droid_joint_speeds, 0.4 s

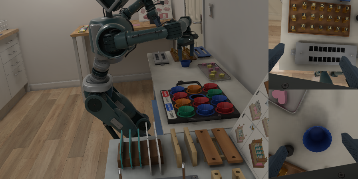R joints 97 12 -94 85 -82 88 -62, 461 6 920, -1 0 -100, -71 -71 0, 108. L joints 122 83 -84 134 -76 98 -136, 336 299 1069, 37 -6 -93, -16 -99 1, 110. Torso joints 325. Base. Camera 174 -1753 1403, -3 94 -35, 100 -1 -10

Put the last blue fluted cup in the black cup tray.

[-0.03, 0.04, -0.10, 0.11, -0.03, -0.12, 0.05, 0.42, 0.00, 0.00, 0.00, 0.00, 0.00, 0.00, 0.00, 0.00, 0.000, 0.000, 0.000, 0.000]
